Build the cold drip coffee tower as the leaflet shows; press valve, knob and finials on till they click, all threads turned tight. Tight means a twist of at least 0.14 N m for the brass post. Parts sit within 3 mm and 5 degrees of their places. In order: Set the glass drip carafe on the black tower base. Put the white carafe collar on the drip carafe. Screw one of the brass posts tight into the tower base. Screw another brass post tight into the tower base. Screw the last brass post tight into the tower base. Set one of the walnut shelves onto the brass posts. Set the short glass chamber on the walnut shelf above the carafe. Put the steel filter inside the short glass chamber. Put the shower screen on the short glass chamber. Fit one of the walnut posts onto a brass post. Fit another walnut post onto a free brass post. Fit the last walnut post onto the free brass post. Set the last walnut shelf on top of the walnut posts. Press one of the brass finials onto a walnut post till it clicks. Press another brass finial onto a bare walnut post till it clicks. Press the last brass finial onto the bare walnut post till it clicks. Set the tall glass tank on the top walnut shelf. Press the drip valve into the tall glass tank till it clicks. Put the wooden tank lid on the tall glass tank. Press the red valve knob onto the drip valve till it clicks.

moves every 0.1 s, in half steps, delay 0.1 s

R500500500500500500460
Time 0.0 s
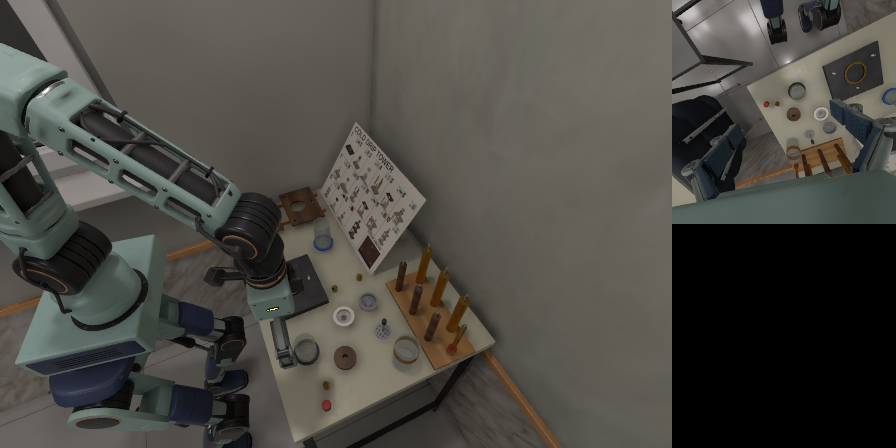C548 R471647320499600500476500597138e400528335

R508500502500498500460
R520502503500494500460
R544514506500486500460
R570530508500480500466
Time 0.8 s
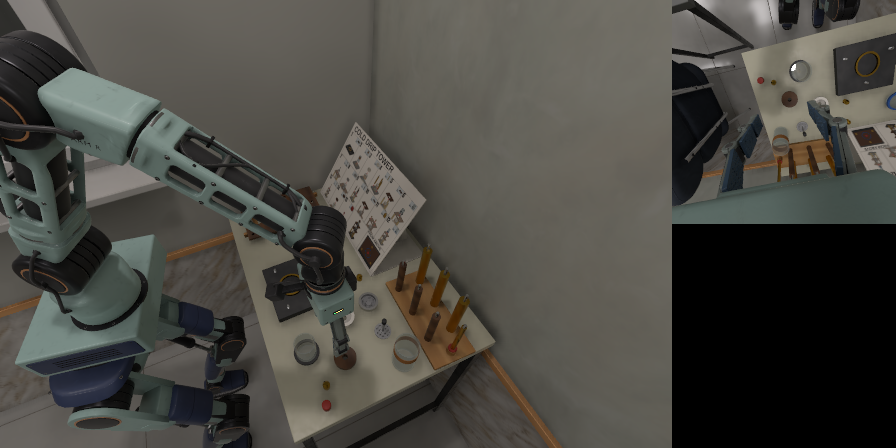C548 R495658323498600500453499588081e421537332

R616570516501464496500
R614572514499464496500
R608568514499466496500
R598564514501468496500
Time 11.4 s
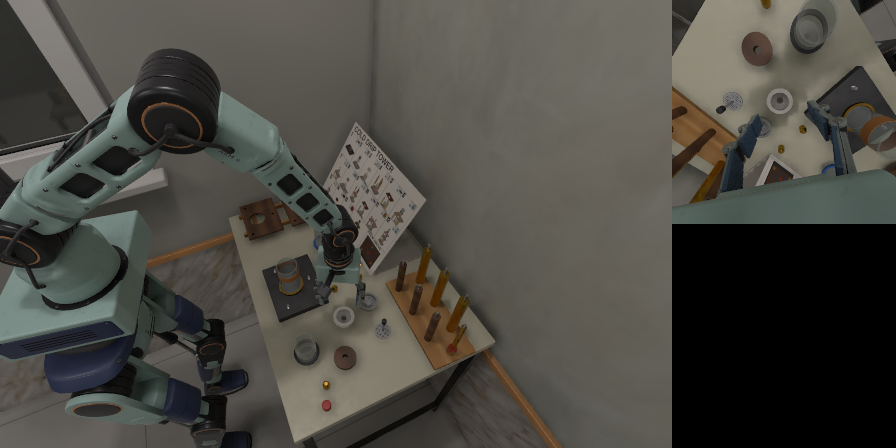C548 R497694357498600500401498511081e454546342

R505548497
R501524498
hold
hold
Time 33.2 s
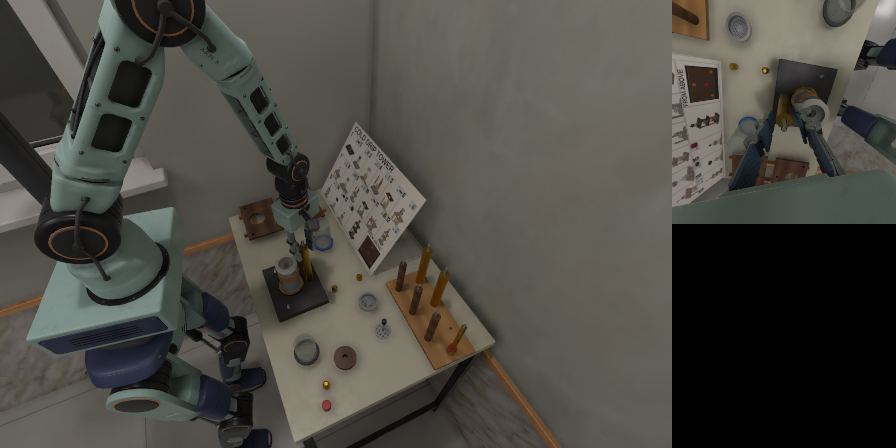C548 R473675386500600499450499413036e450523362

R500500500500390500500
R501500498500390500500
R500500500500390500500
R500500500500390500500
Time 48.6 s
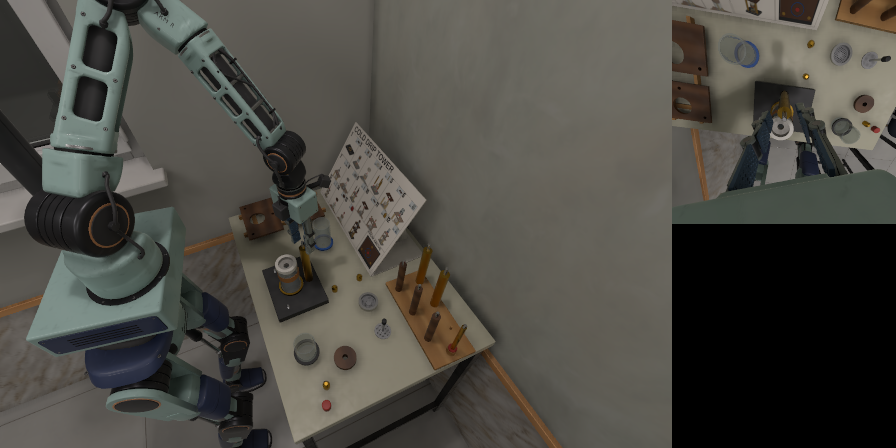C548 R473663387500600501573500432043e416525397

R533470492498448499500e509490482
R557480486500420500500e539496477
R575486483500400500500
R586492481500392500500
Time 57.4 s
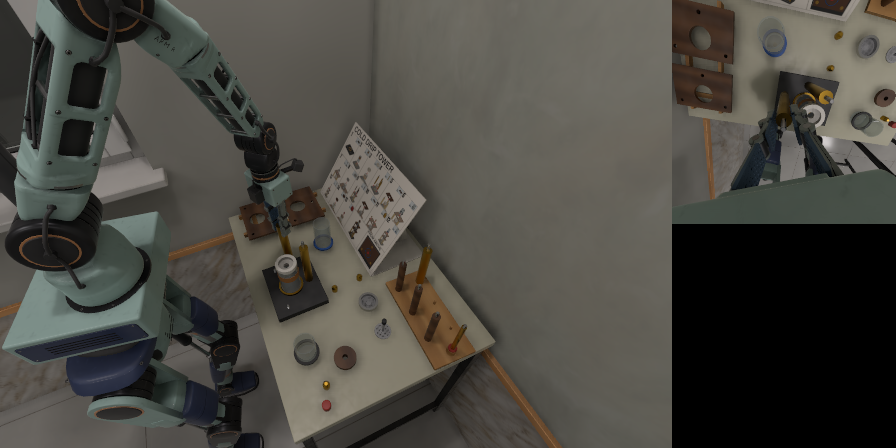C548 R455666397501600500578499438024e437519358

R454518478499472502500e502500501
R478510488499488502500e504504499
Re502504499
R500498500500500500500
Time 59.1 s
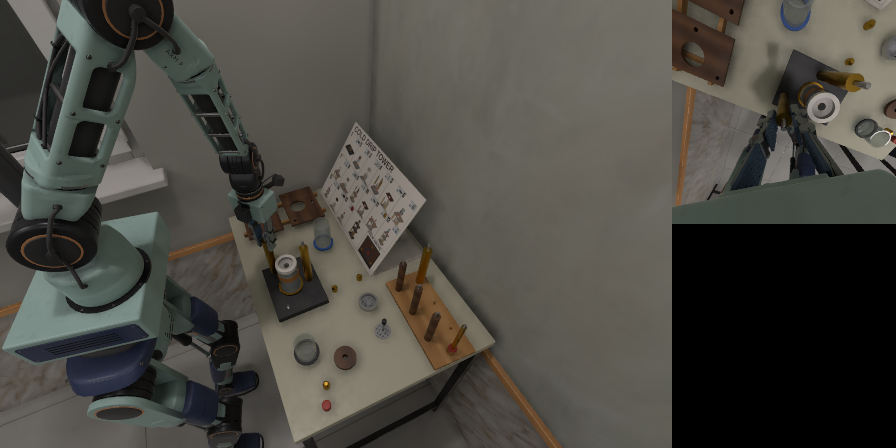C548 R446674393499600500588501453024e440523361

R500502500500564500500
R500502500500588500500
R500502500501604498500
R500502500501610498500
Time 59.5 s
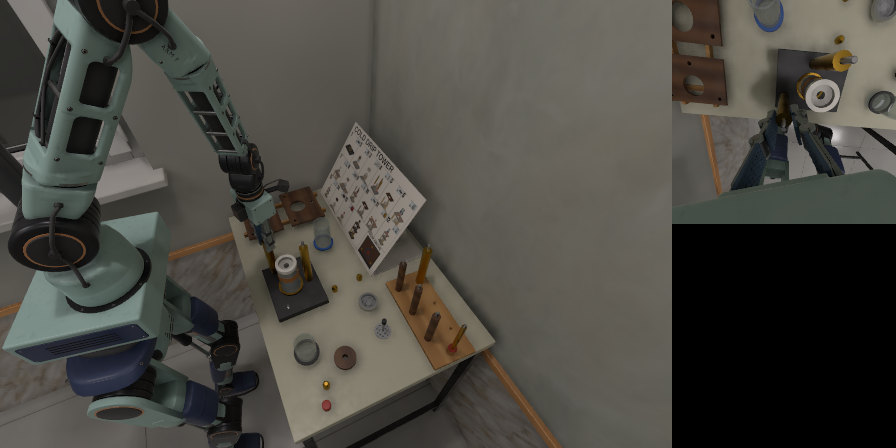C548 R446674393500600500554500416024e436521365

R500502500500612500500
R502502501500612500500
R502502501500612500500
R502502501501614498500
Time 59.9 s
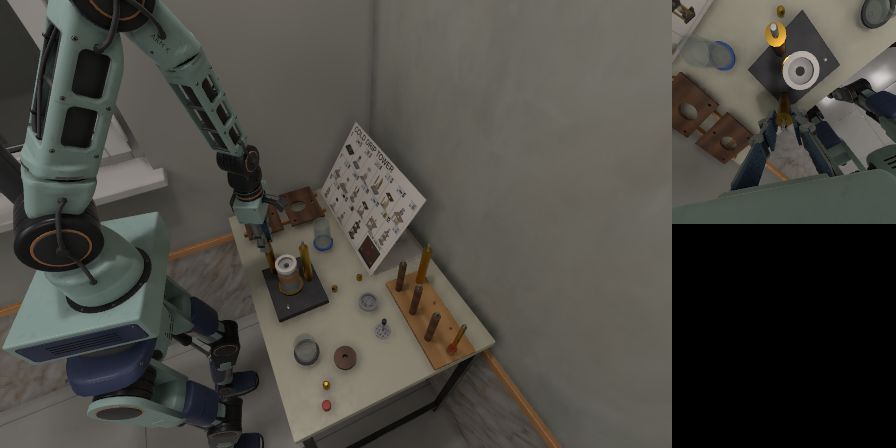C548 R446674393500600500473500404024e431521370

R500502500501612498500
R502502501501612498500
R502502501500612500500e475504533
R502502501501614498500
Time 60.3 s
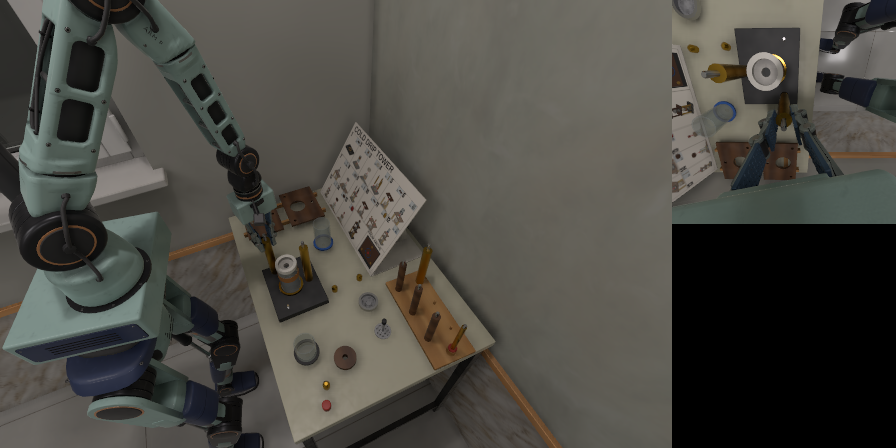C548 R446674393500600499410500455024e426520376

R500502500499614498500
R502502501498614499500
R500502500498614499500
R500502500499614498500
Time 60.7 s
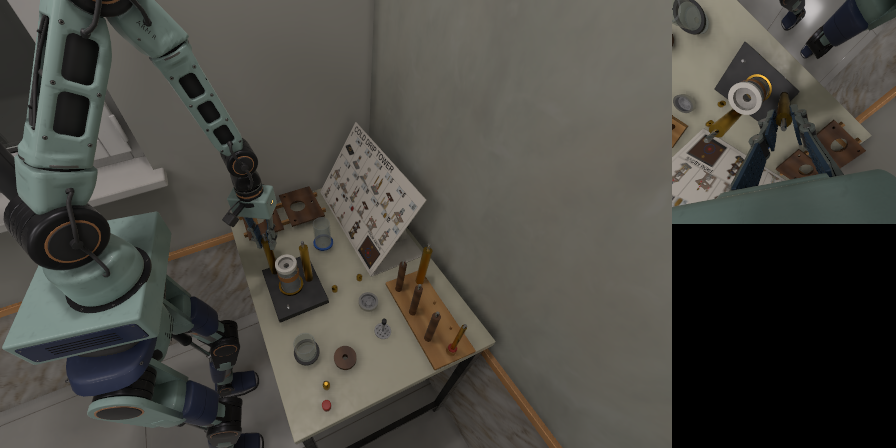C548 R446674393500600499404500528024e422521380

R500502500501612498500
R500502500501612498500
R500502500499612498500
R500502500498612499500
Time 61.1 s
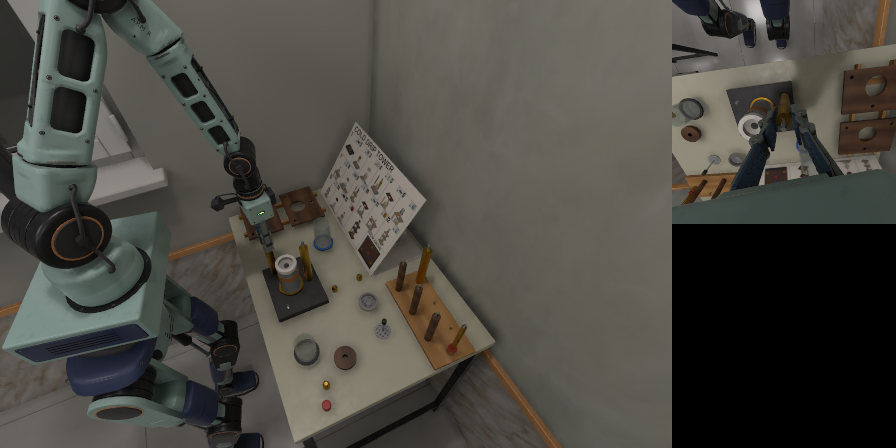C548 R446674393499600499467501594024e416522386

R500502500498614499500
R500502500498612499500e468516535
R500504500498612499500
R500504500498610499500
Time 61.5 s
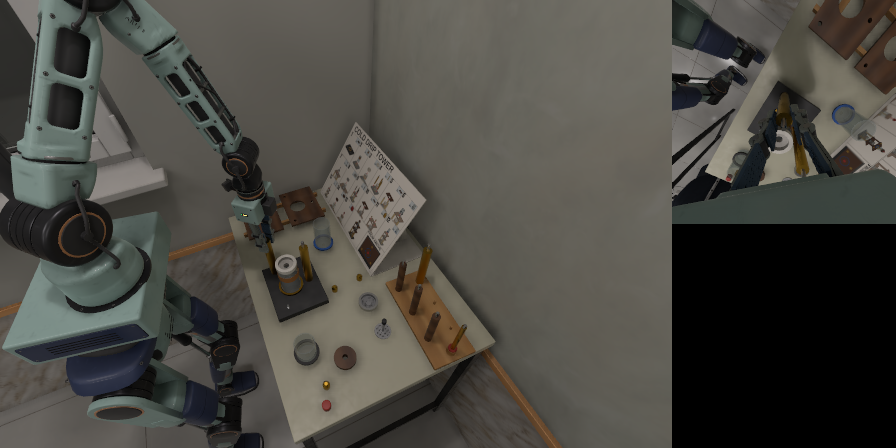C548 R446674393498600499550501587024e411525392

R500504500498608499500e467520533
R500504500498610499500
R500504500498612499500
R500504500498612499500
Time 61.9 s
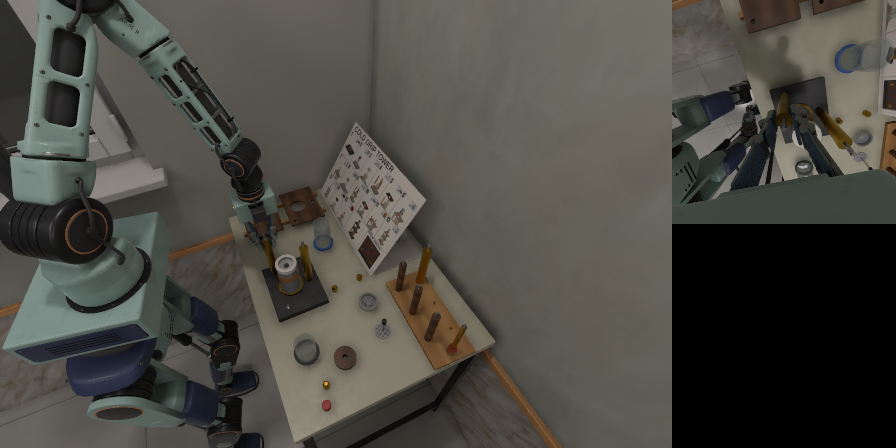C548 R446674393498600500595501532024e406527397

R500504500498606499500e472522528
R500504500500594500500
R500504500500572500500
R500502500500542500500
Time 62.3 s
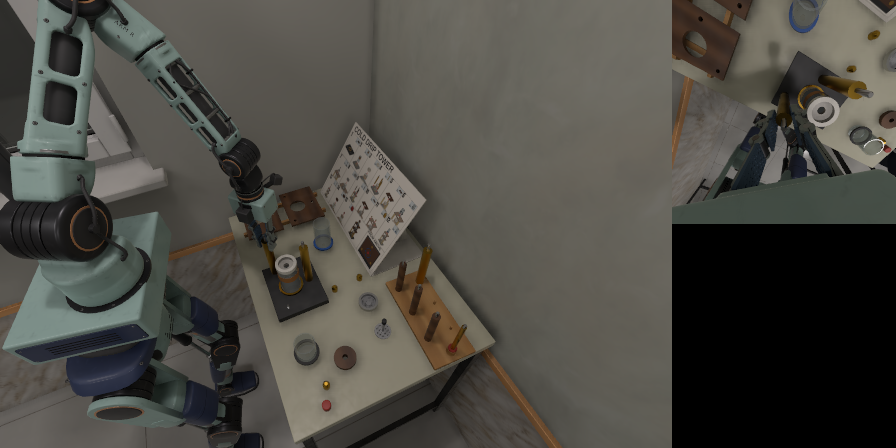C548 R446674393499600501586501449024e399531402

hold
hold
hold
R500504500500498500512
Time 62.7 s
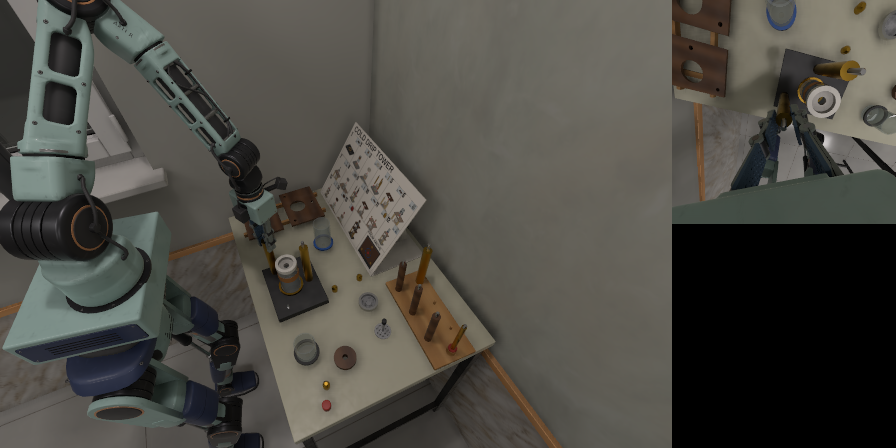C548 R446674393499600501579501438024e399531402

hold
hold
R500500500
R500500500500484500500e498502501
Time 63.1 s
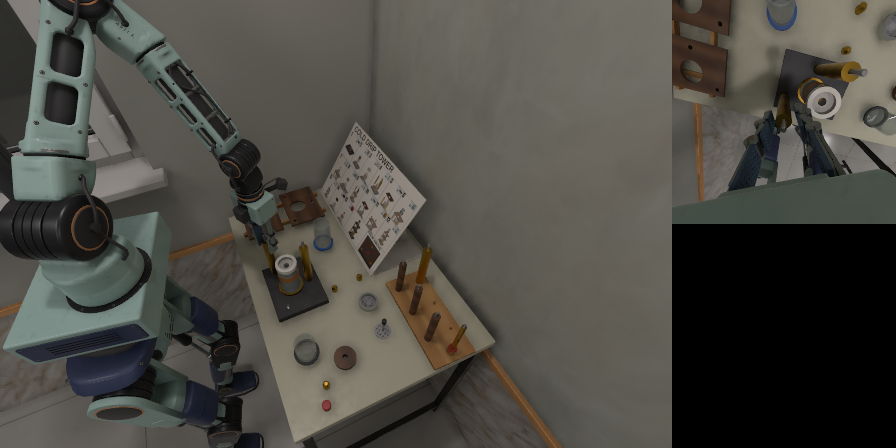C548 R446675393499600501579501439036e399532403

R500500500500454500500
R500500500498424499500
R500498500498404499500
R500500500500392500500e525482478
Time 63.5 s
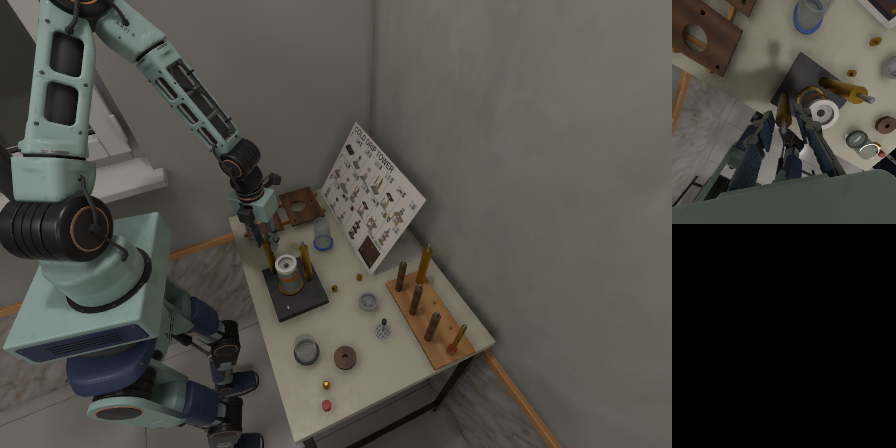C548 R446675393499600500597501477036e401531401

R500500500500390500500
R500500500500388500500
R500498500500388500500
R501500498500390500500
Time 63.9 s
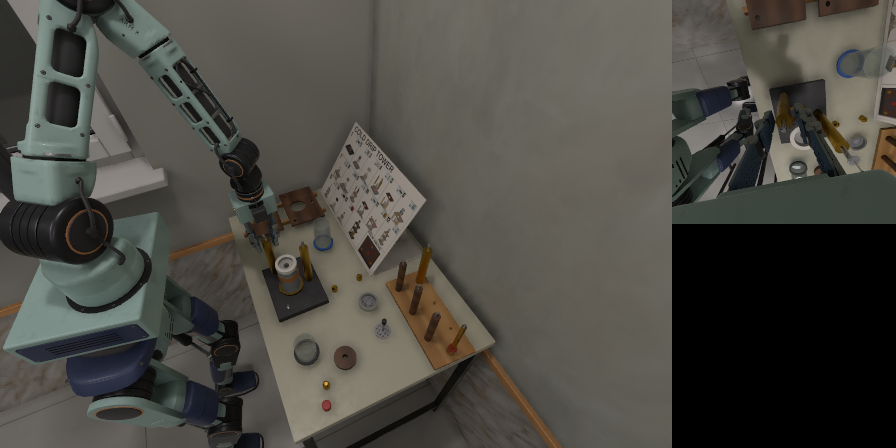C548 R446675393500600500576501565036e408526394

R500500500500390500500e527488476
R500500500499388502500
R500500500499388502500
R500500500500390500500
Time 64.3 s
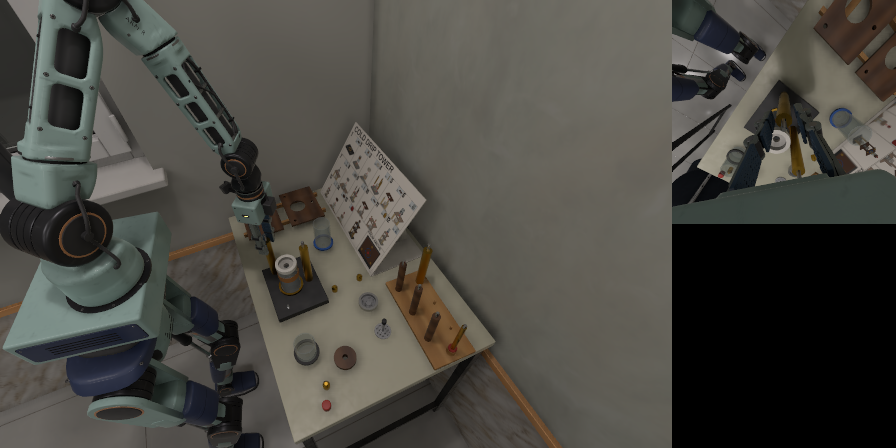C548 R446675393499600499502501600036e414523388

R500500500500388500500
R500500500500388500500
R500500500500390500500
R500500500499392502500
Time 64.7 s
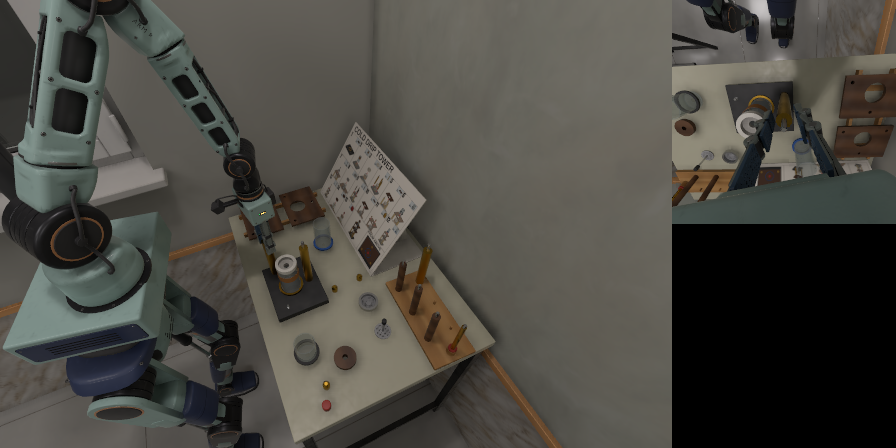C548 R446675393500600499427501568036e420522382

R500500500499388502500
R500500500500388500500
R500500500500390500500e515498483
R500500500500392500500
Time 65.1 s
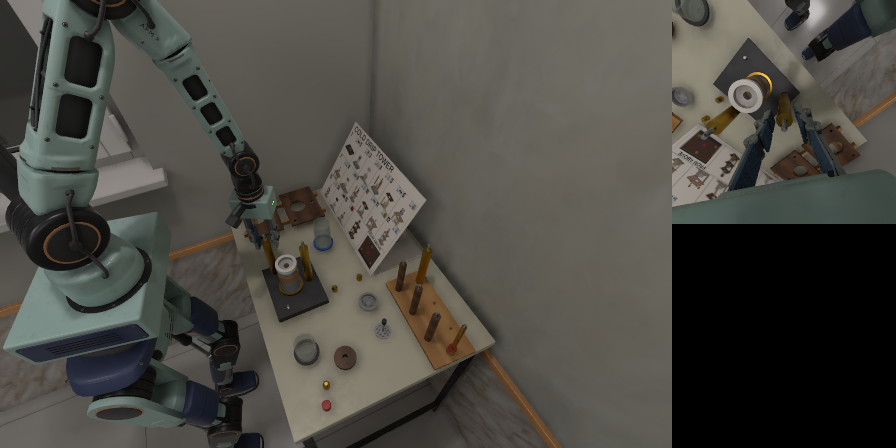C548 R446675393500600499400500500036e424521378

R500500500500392500500
R500500500499390502500
R500500500499390502500
R500500500500390500500
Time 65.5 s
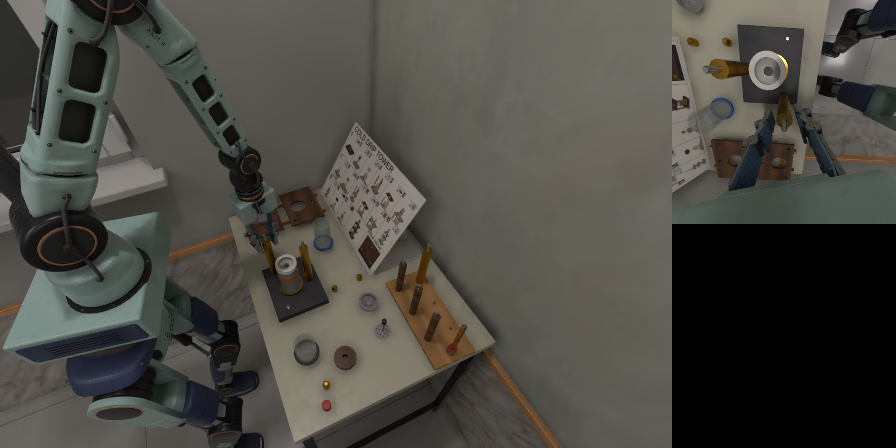C548 R446675393500600499433499426036e428521374

R500500500500388500500
R498500499500390500500e517500484
R500500500500392500500
R500500500500392500500
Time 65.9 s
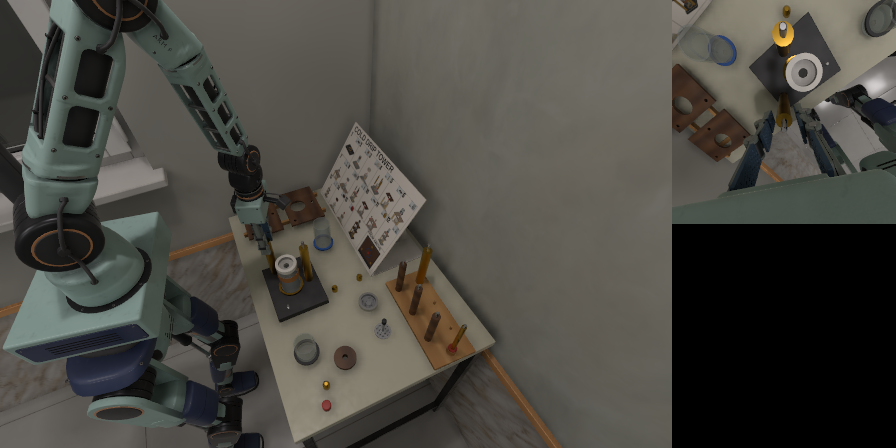C548 R446675393500600499522499403036e433521369

R500500500500392500500
R501500498499400502500
R500500500499416502500
R500500500500442500500e511504489
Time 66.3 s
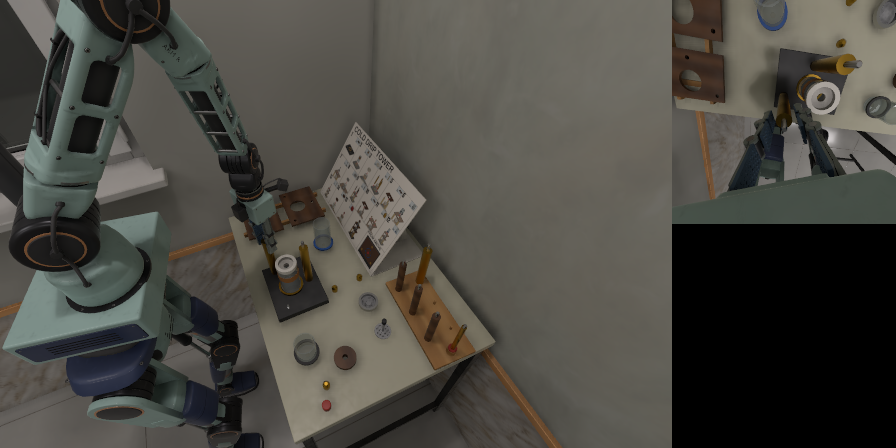C548 R446675393500600499582499443036e439523363

R500500500502474501500
R500500500
hold
hold
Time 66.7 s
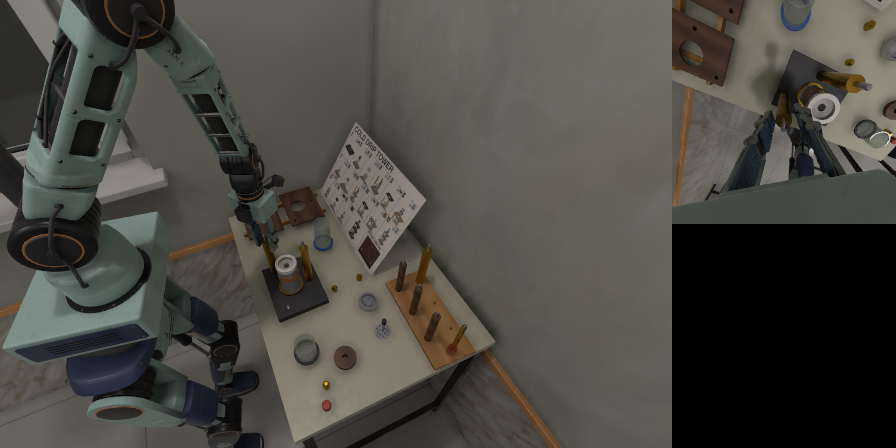C548 R446675393500600500588500453036e440523362

R500500500500502500478
R500500500
hold
hold
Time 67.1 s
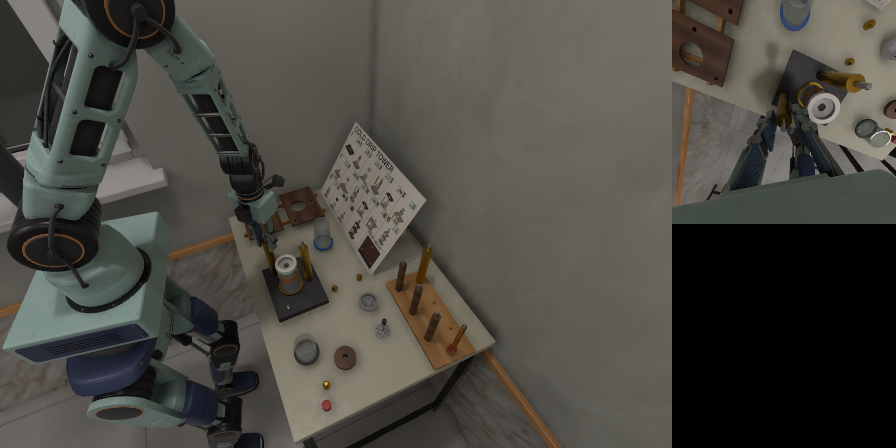C548 R446675393500600500588500453025e440523362

hold
hold
R500500500500516500500
R500500500500546500500
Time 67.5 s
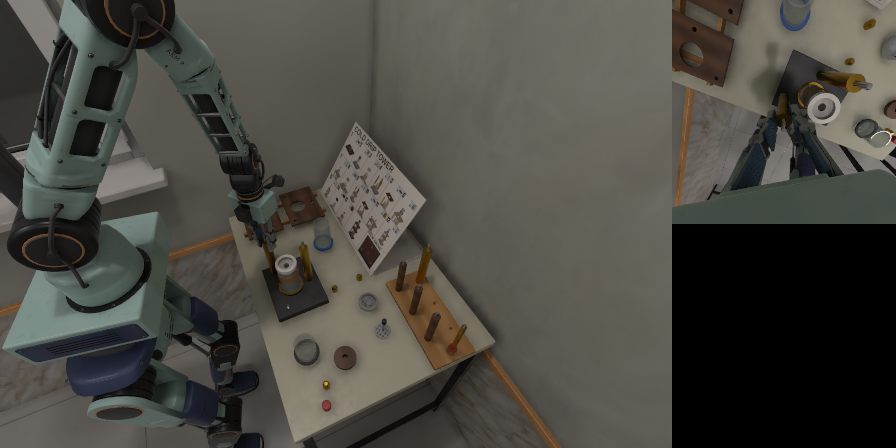C548 R446675393500600500586500449024e439523362

R500500500498574499500
R500500500498596499500
R500500500500608500500
R500500500499612498500e468494533
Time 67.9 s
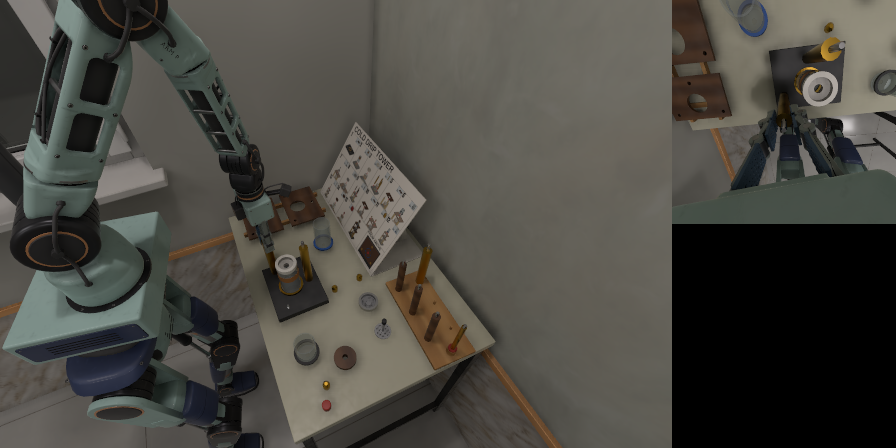C548 R446675393499600500544500410024e437522365

R500500500499610498500
R500500500500610500500
R500500500500610500500
R500500500498610499500e474500528
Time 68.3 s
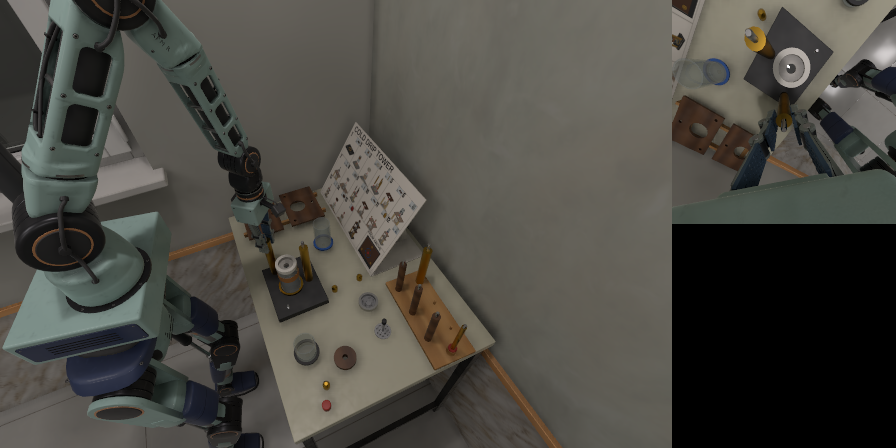C548 R446675393500600499453499412024e431521372

R500500500498612499500
R500500500500610500500
R500500500500608500500
R500500500500610500500
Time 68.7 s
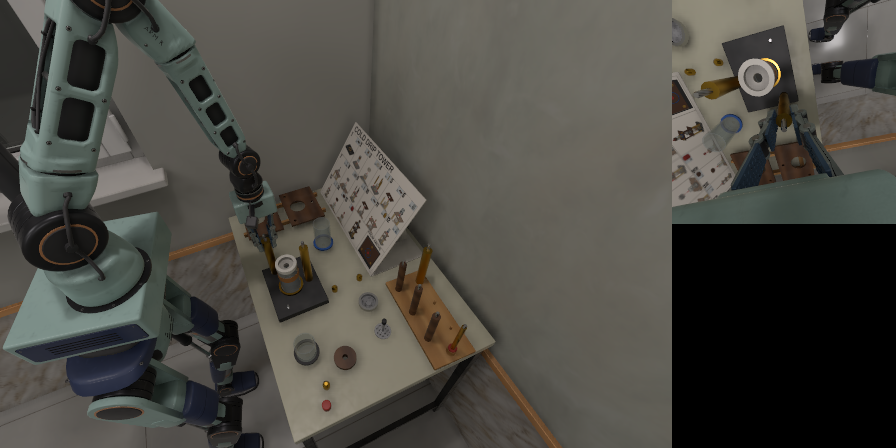C548 R446675393500600499403499477024e426521377

R500500500500610500500
R500500500498610499500e473504530
R502500501498610499500
R502500501500610500500
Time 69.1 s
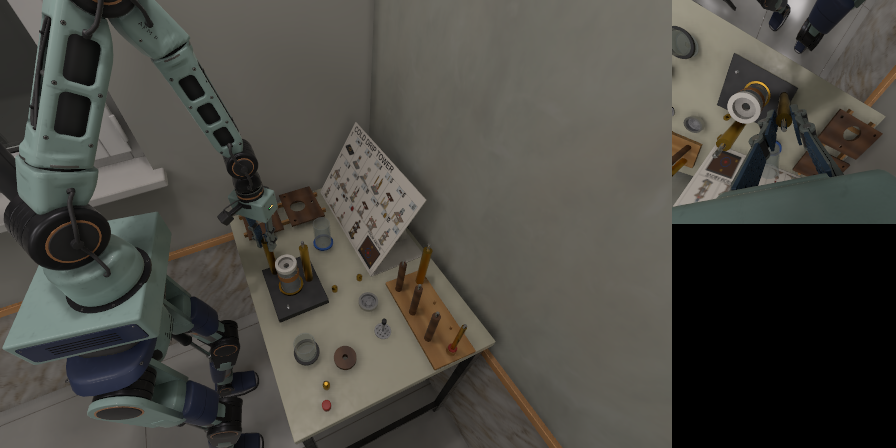C548 R446675393499600499418500558024e421522382

R500500500501610498500
R500500500501608498500e467508531
R502500501500610500500
R500500500498612499500
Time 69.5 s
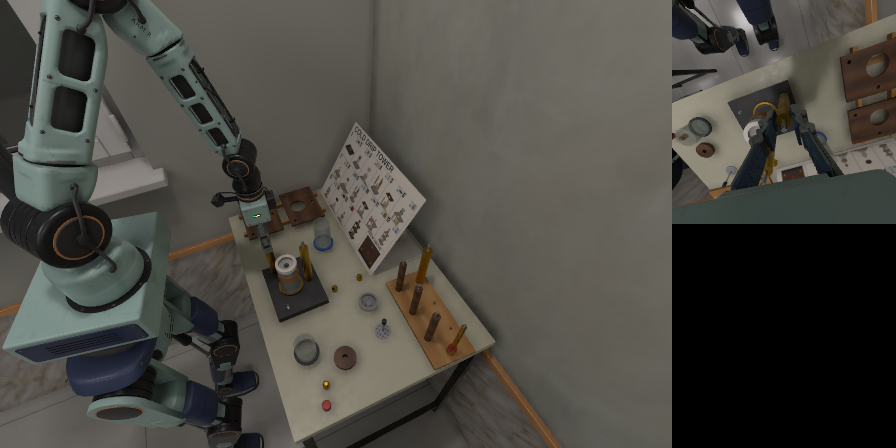C548 R446675393499600500489500599024e416523388

R500500500498610499500
R500500500498612499500
R500500500498610499500
R500500500498610499500
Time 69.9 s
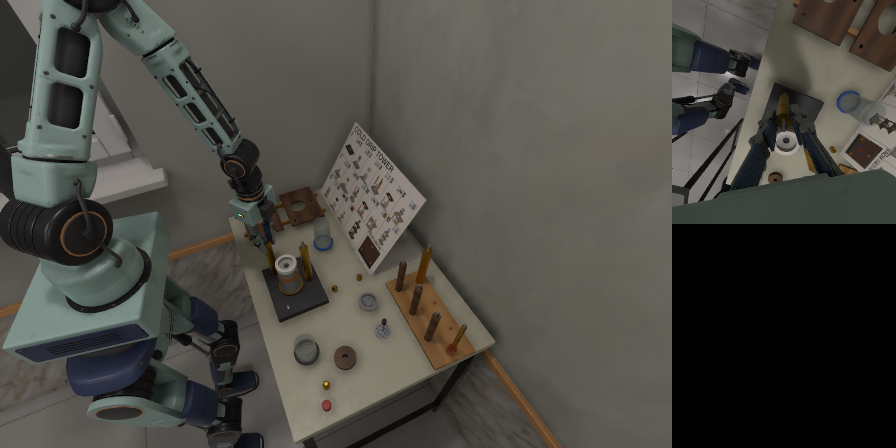C548 R446675393499600500567501574024e410525393

R500500500498610499500
R500500500498610499500
R500500500498612499500e463522531
R500500500500610500500
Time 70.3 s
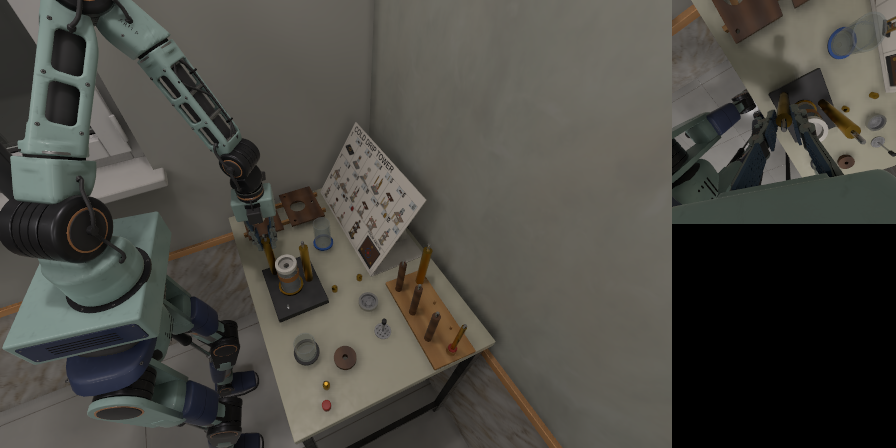C548 R446675393499600500599501510024e405528398

R500500500500600500500
R500500500500586500500e473518522
R500500500500558500500
R500500500498526499500
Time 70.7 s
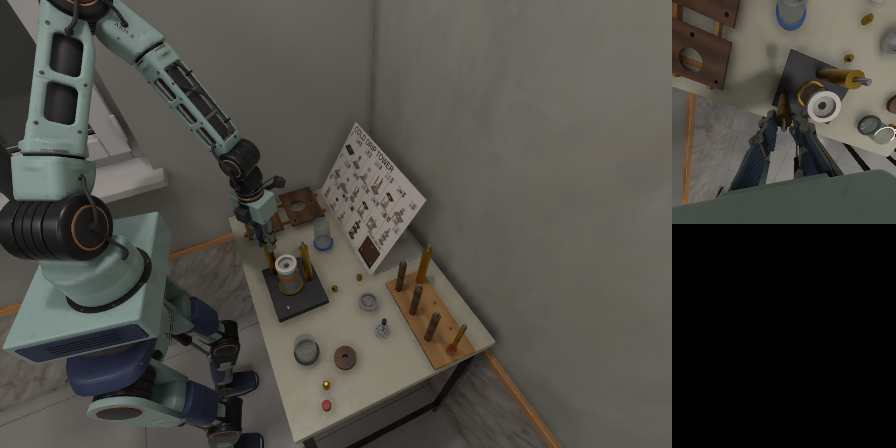C548 R446675393500600500583500444024e399532403

hold
hold
R500500500500498500512
hold
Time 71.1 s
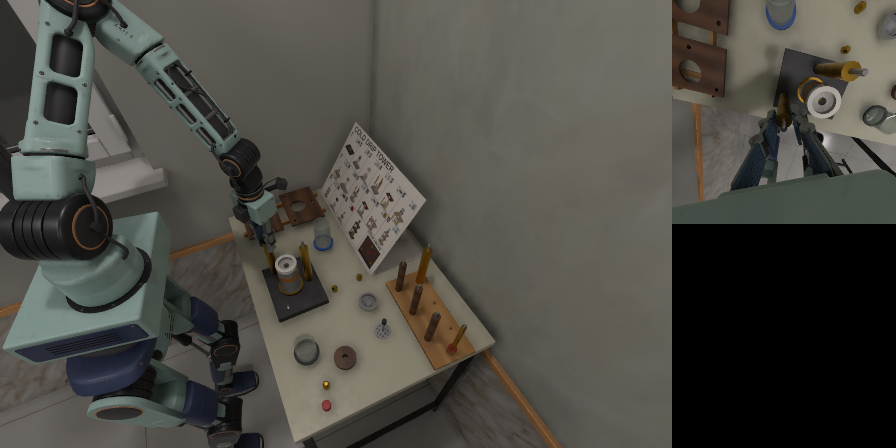C548 R446675393499600500579500439024e398533404

hold
hold
R501500498500496500500
R501500498500470500500
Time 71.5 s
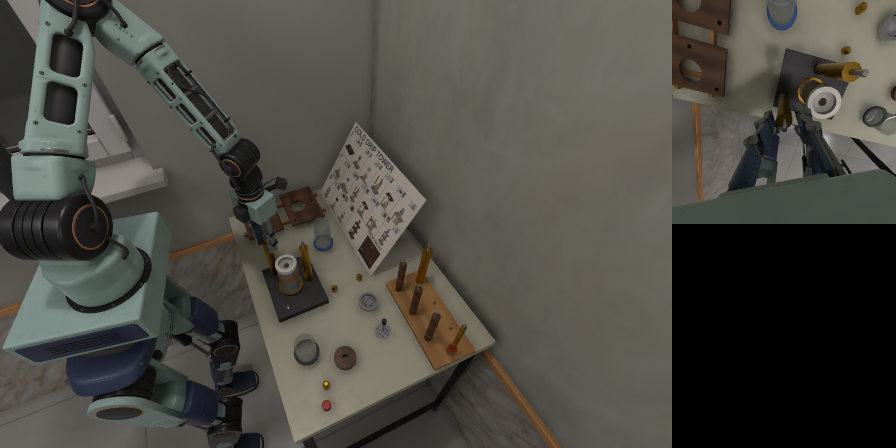C548 R446675393499600500580500440036e398533404

R500500500500440500500
R500500500500412500500
R500500500500396500500
R500500500500392500500e524484479
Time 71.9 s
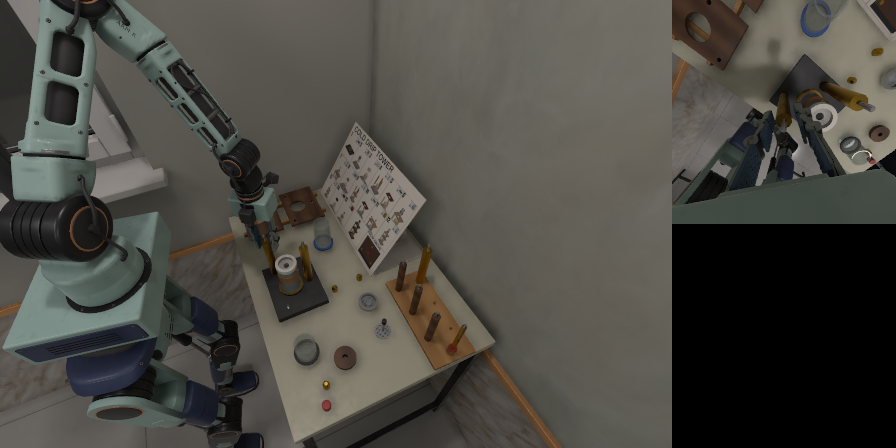C548 R446675393500600500599500487036e401530401

R500500500500388500500
R500500500500388500500
R500500500500388500500
R500500500499390502500
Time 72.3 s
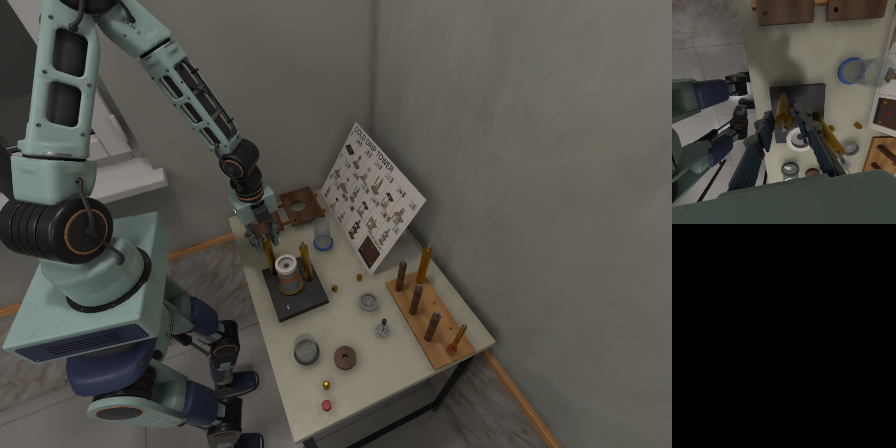C548 R446675393500600500568500573036e409526394

R500498500499390502500
R500498500500388500500
R500500500500388500500e523490475
R500500500500392500500
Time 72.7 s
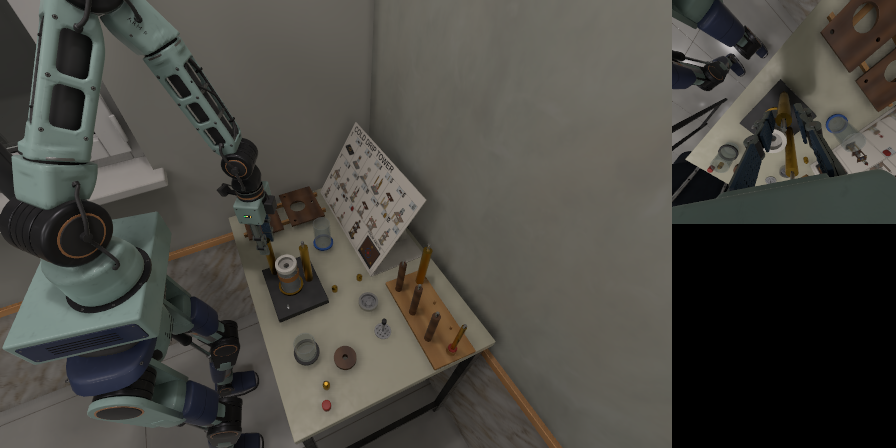C548 R446675393500600499491501600036e415523388

R500500500500392500500
R500500500500388500500
R500500500499390502500
R500500500499390502500
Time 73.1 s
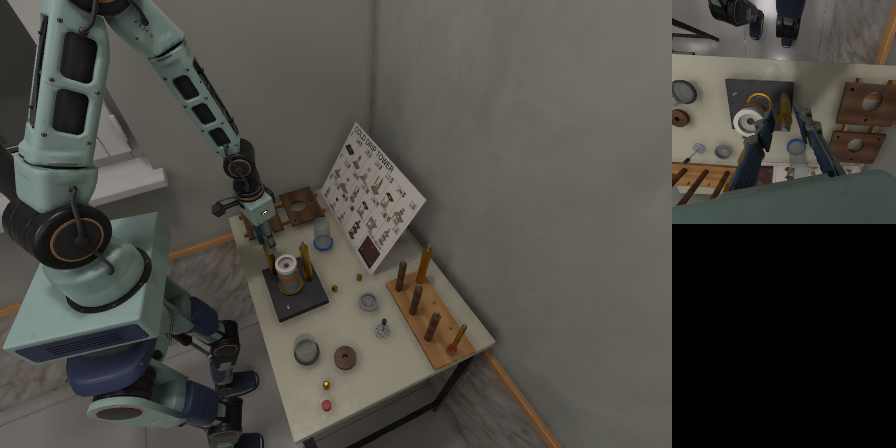C548 R446675393500600499426500568036e420522383

R500500500500390500500
R500500500500392500500
R500500500500390500500
R500500500500388500500e516498486
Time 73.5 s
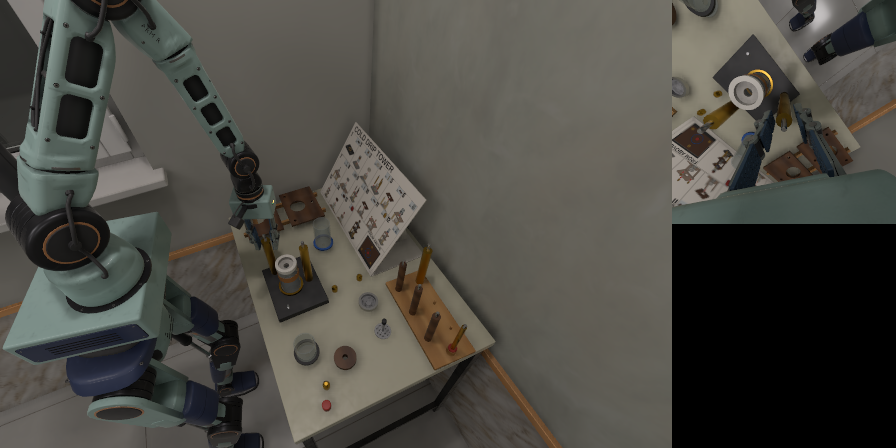C548 R446675393500600499402500479036e426521377

R500500500500392500500
R500500500499390502500
R500500500499390502500
R500500500500390500500
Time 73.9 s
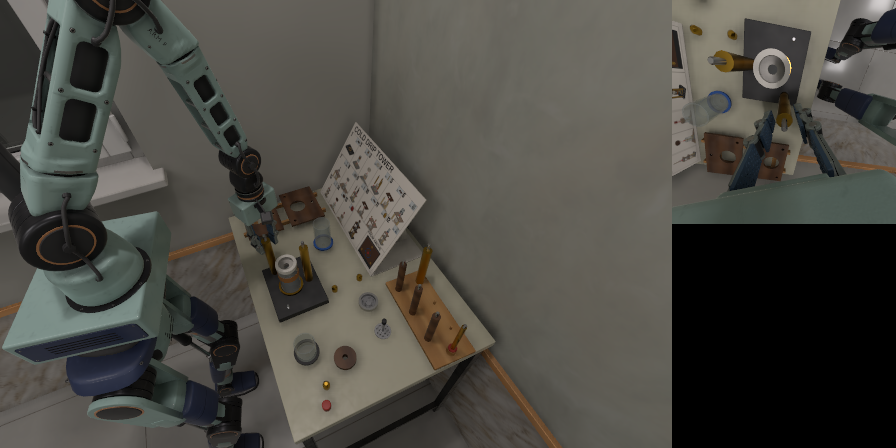C548 R446675393499600499441499419036e429521374

R498500499500390500500
R500500500500390500500
R501500498500390500500
R500500500500388500500e518504478
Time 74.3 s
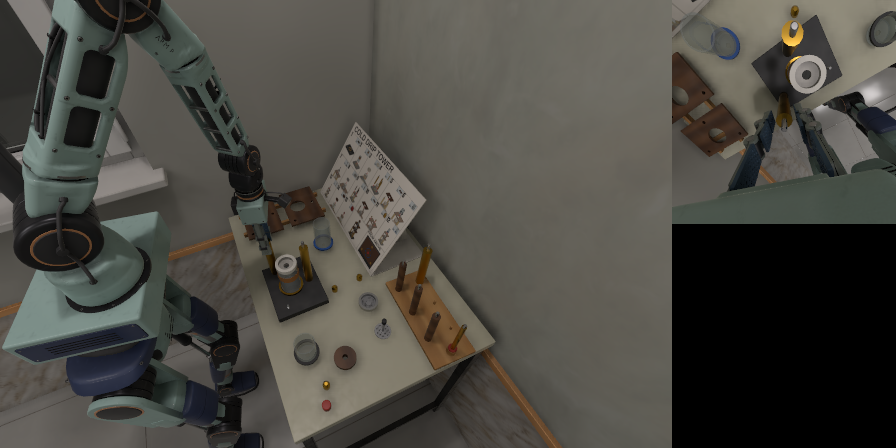C548 R446675393500600499521499402036e433521370

R500500500500392500500
R500500500500408500500
R500500500499428502500
R500500500499460502500
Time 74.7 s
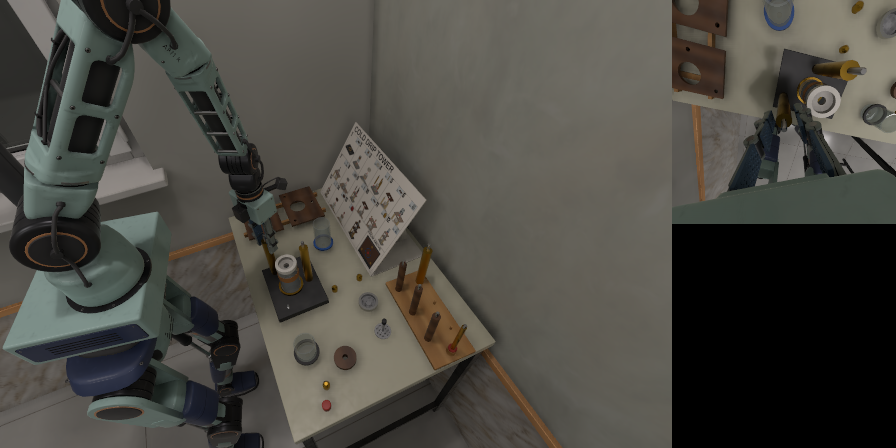C548 R446675393500600499582499443036e437522365

R500500500502488501500
hold
hold
R502500501500500500478
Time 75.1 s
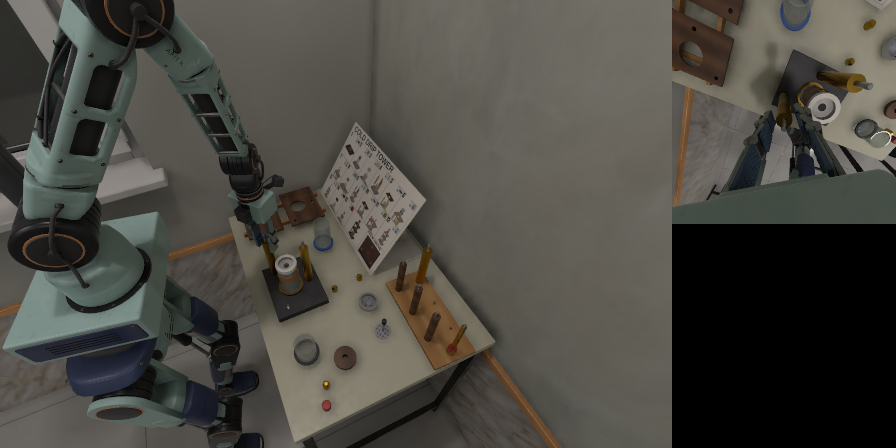C548 R446675393500600500588500453036e439523362

hold
hold
hold
hold
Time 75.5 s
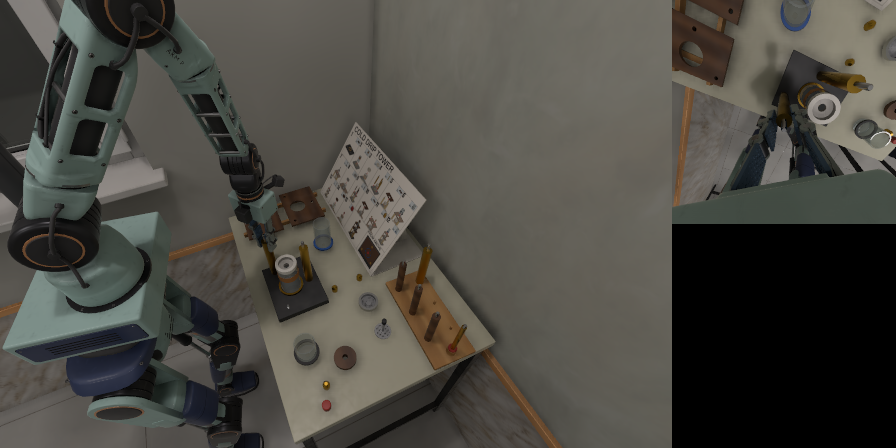C548 R446675393500600500588500453024e439523362

hold
R500500500500506500500
R500500500500530500500
R500502500500560500500
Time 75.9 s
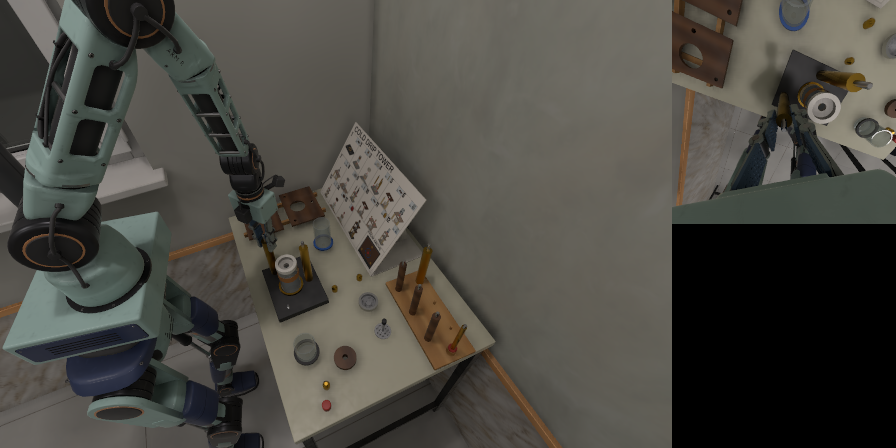C548 R446675393500600500583500445024e439523363

R500502500500586500500e476494529
R500502500500602500500
R500502500498608499500
R500502500498612499500
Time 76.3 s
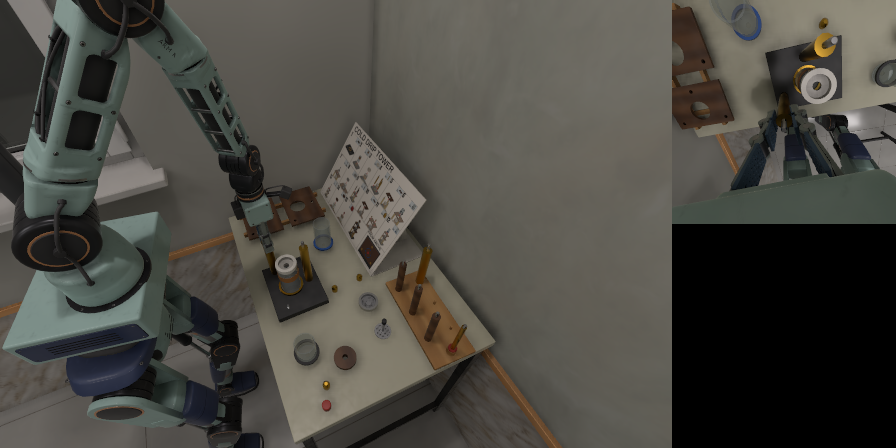C548 R446675393500600499526500403024e434522368

R500502500500610500500
R500502500498610499500
R500502500498608499500
R500500500498610499500
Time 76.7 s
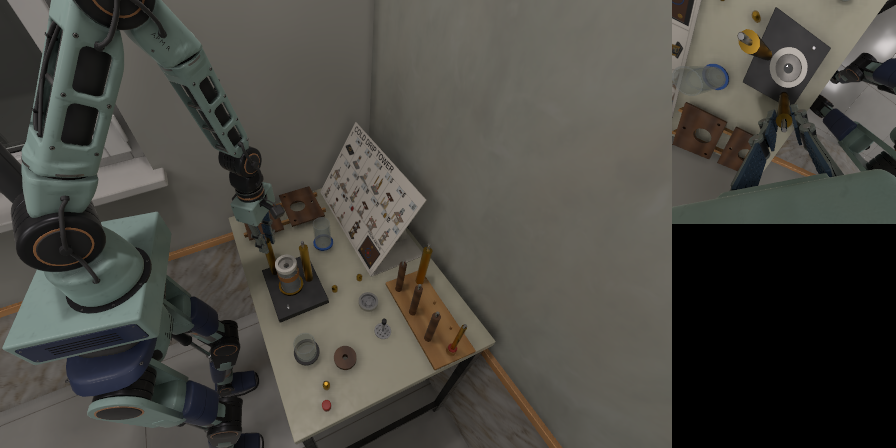C548 R446675393499600499455499411024e431521372

R500500500498608499500
R499502502498610499500
R499502502500608500500
R500502500500610500500e474502526
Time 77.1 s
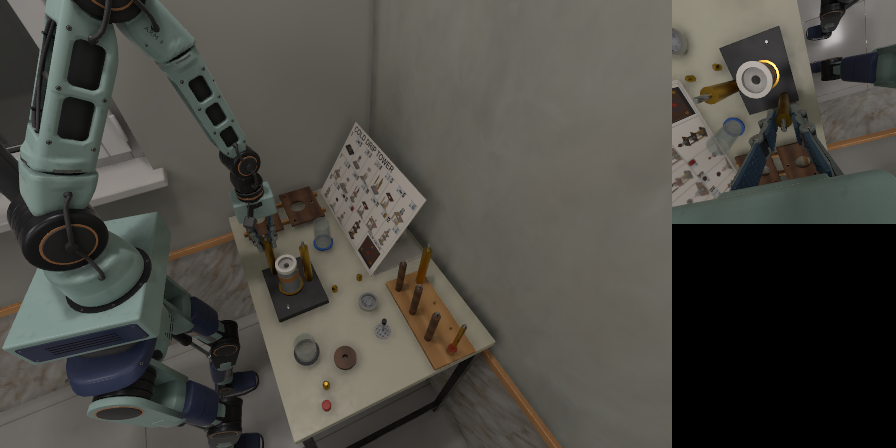C548 R446675393500600499401499483024e426521377

R500502500500610500500
R499502502498608499500
R501502502498610499500
R502502501500610500500
